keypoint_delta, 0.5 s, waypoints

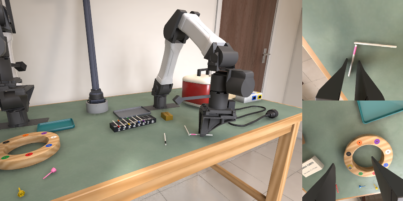R -399 159 479, -3 100 -3, 93 4 38, 75. L 169 263 546, -1 100 -1, 8 1 100, 22. Camera 276, 0 27 96, 100 0 0

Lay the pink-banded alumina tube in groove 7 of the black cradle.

R500500500500500500500500500 L501500501496500481500501524
